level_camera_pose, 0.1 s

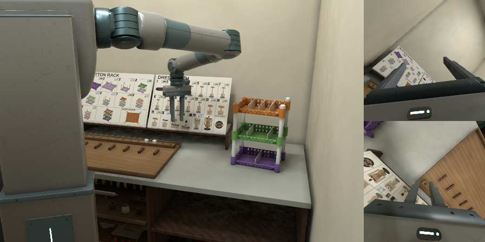R -24 454 1567, 0 100 -1, -92 0 -40, 34. L -585 277 1451, 37 -37 85, 38 -78 -50, 128. Base. Camera 624, 0 28 96, 100 0 0
R494614642500600499408500460034 L354569613537463585538422450128 B500500500

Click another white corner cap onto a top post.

R481622649500600500408500460034
